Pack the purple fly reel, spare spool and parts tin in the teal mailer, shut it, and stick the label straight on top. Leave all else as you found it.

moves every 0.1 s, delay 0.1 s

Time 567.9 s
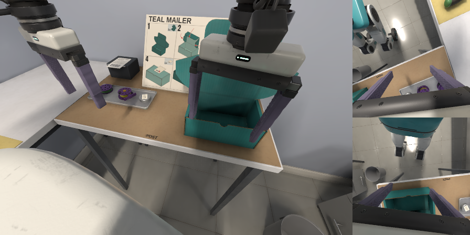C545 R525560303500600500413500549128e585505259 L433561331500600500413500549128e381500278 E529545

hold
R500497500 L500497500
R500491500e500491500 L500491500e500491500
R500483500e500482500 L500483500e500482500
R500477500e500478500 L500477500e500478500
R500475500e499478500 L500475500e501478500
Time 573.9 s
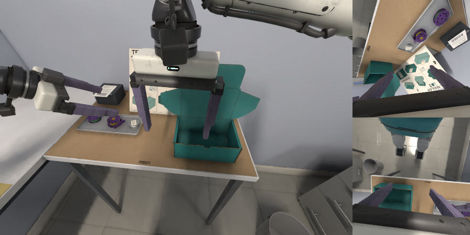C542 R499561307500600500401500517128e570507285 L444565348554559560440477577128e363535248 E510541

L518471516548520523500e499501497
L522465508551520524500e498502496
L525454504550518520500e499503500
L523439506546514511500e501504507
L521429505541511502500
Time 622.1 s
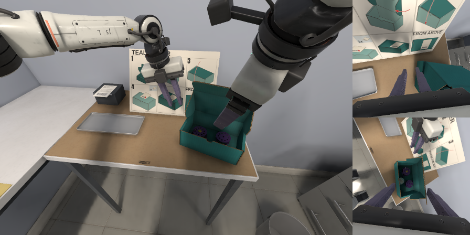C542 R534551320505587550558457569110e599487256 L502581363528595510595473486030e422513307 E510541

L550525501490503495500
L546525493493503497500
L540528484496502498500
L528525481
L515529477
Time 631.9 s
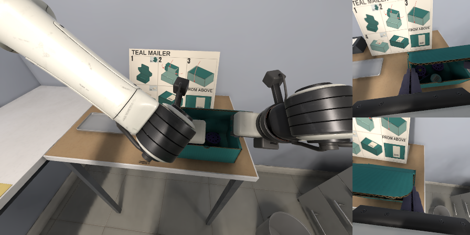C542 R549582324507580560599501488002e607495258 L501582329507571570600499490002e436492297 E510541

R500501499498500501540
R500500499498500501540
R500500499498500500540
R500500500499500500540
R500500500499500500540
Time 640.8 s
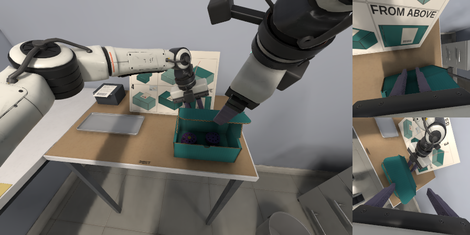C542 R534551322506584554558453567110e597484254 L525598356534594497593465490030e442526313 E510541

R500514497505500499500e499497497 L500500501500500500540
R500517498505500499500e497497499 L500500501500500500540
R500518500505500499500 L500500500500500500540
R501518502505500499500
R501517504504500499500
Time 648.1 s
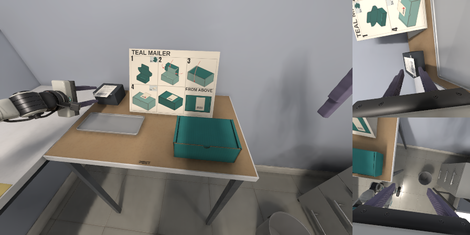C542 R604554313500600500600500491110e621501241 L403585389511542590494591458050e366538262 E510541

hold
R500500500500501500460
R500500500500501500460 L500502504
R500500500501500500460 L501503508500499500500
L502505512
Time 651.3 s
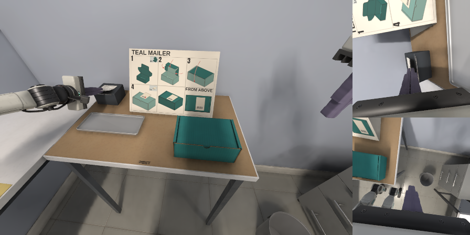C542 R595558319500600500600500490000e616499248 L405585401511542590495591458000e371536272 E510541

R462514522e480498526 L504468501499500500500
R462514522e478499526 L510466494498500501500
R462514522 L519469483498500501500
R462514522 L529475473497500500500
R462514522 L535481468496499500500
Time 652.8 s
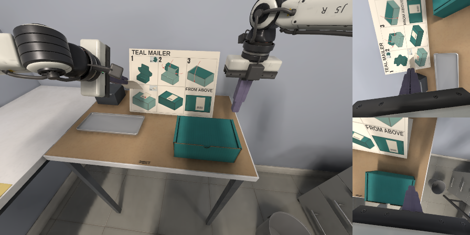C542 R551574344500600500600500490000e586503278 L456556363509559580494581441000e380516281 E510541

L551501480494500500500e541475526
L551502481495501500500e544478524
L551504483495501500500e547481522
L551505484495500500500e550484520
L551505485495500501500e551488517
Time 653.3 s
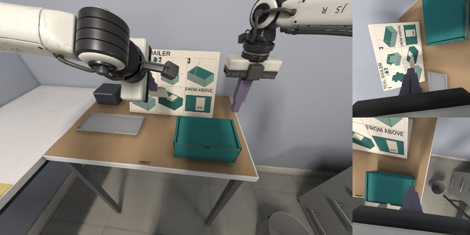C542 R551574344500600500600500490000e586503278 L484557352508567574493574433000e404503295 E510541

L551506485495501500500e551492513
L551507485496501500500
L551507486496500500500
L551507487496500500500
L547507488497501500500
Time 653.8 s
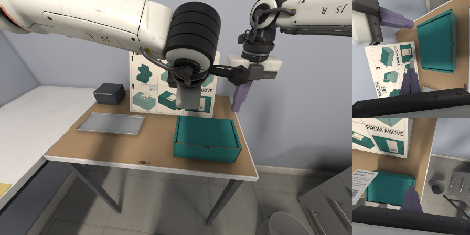C542 R551574344500600500600500490000e586503278 L512561344507574567492568427000e434499302 E510541

L540507490498501500500
L528505494498500500500
L515503496
L506501498500501499500
hold
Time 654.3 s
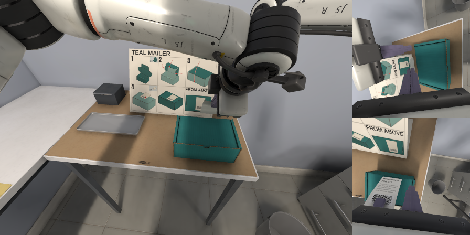C542 R551574344500600500600500490000e586503278 L531564339506577564492564423000e453501302 E510541

hold
hold
L500505499
L499510497
L498514492
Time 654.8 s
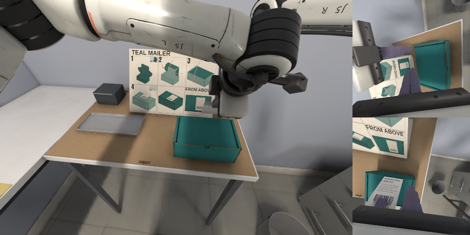C542 R551574344500600500600500490000e586503278 L531565339507577564492564424000e453501302 E510541

L498516487
L498517484
L498517482e505500499
L498518483
R499501500 L498519486
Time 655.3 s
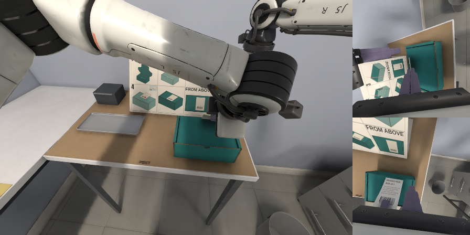C542 R551574344500600500600500490000e586503278 L530573333507577564492564424000e454502303 E510541

R492505500 L499521489
R484509499 L499521492
R475513499 L499515495
R468517499e482502508 L500509497
R468517498 L500504499
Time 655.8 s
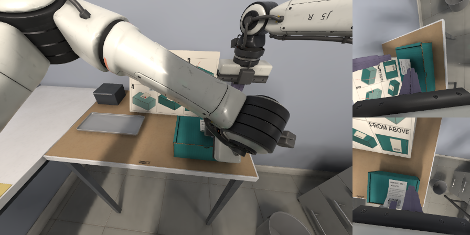C542 R546577344500600500600500490000e583504280 L530583327507576564492564424000e458506304 E510541

R473515498
R482513499
R491511500
R498511500
R500511500
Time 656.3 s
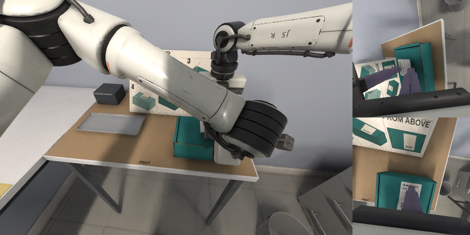C542 R532586343500600500600500490000e576506284 L530585326507577564492564424000e458506304 E510541

R500509500
R500506500
hold
hold
L500501499499500500512
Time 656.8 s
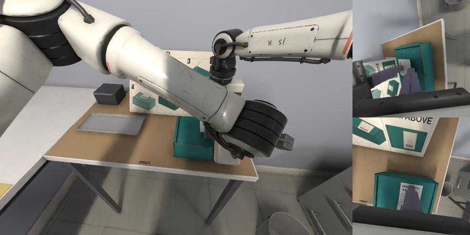C542 R532589344500600500600500490000e576507285 L530585326507576564492565424000e458506304 E510541

hold
hold
hold
hold
hold
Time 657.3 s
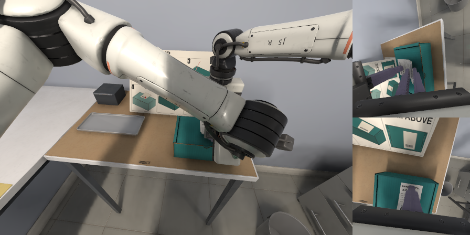C542 R532589344500600501600500490000e576507285 L530585326507577564492564424012e458507304 E510541

L500498500
L500494496
L499490492
L498486488500501500500
L496484487
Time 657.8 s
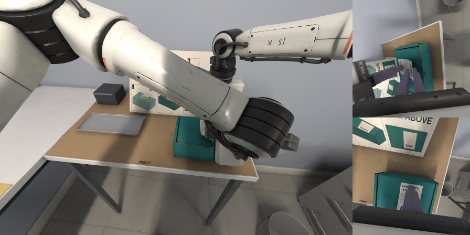C542 R532589344500600501600500490000e576507285 L530583324507577564492564424012e458505304 E510541

L492485488
L483488490
L472490492
R500500498 L464491496
R499493494 L460490501
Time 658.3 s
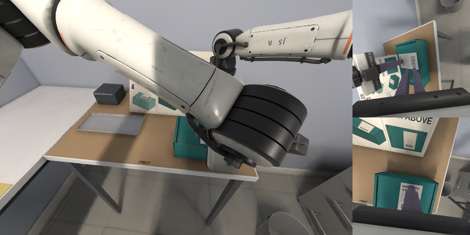C542 R532589344500600501600500490000e576507285 L524575318508577564491564424012e450500302 E510541

R498491486 L458489505e455493496
R498495478 L456488506
R498504479 L457489506
R499511488 L460490507
R500511496 L469492506
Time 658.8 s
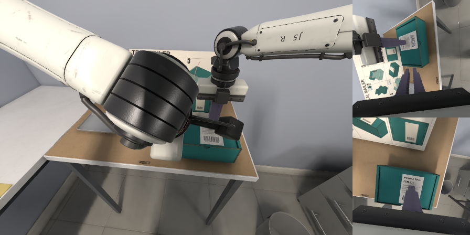C542 R531587336500600500600500490000e580503281 L501569319508577564491564424012e424498300 E510541

L482495503
R500500497 L492498502
R499492493
R498490486
R498495478
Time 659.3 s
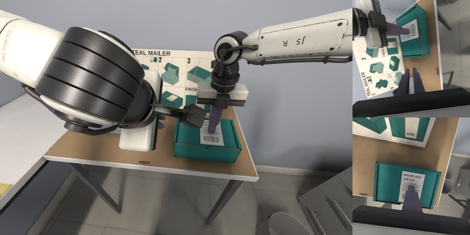C542 R531588333500600500600500490000e581502280 L489566321508577563491564424012e412499297 E510541

R498505479e505491492
R498512488
R499511496
R500506499
R500501499
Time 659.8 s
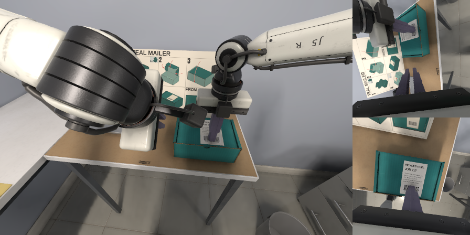C542 R530590325500600501600500490000e583499278 L489566321508577564491564424012e413499297 E510541

R501495499
R500489500
R500485501
R500488500
hold
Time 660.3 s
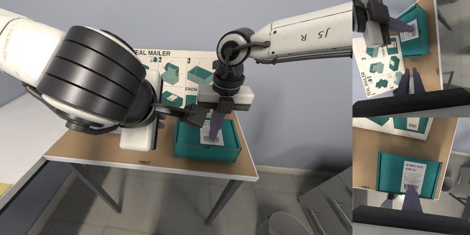C542 R530586325500600500600500490000e583498277 L489566321508577563491564424012e413499297 E510541

hold
hold
R506494498500500500540 L500500500500500500540
R514487495500500500540 L500500500500500500540
R522480492500500500540 L500500500500500500540
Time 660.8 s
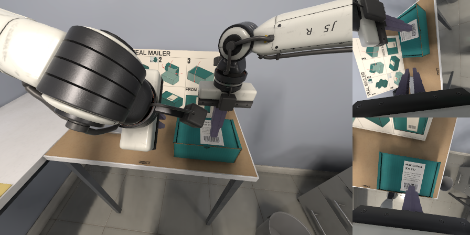C542 R531583325500600500600500490000e585497275 L489566321508577563491564424012e413499297 E510541

R527475491500500500540 L500500500500500500540
R529473490500500500540 L500500500500500500540
R529474490500500500540 L500500499500500500528
R525477491499500500540
R520482493499500499525 L500500500
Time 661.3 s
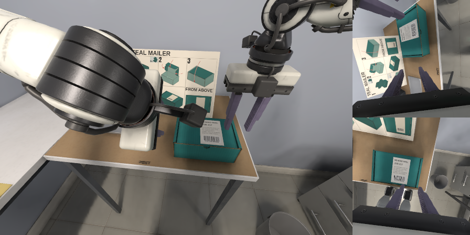C542 R545570320500600501600501490054e597493265 L489566321508577563491564424052e412499297 E510541

R513489496
R506494498
R502498499
hold
hold
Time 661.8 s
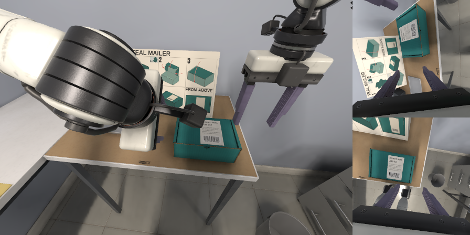C542 R551564317500600500600500490079e600492261 L489566321508577563491564424079e412499297 E510541

hold
hold
hold
hold
hold
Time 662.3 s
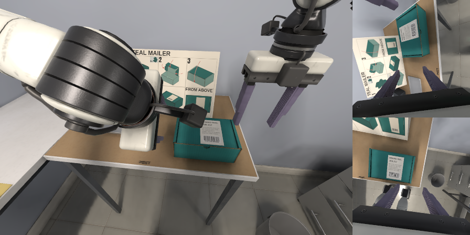C542 R552564317500600500600500490079e600492261 L489566321508577563491564424079e412499297 E510541

hold
hold
hold
hold
hold
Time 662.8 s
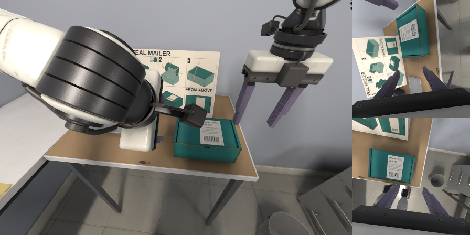C542 R552564317500600500600500490079e600492261 L489566321508577563491564424079e412499297 E510541

done
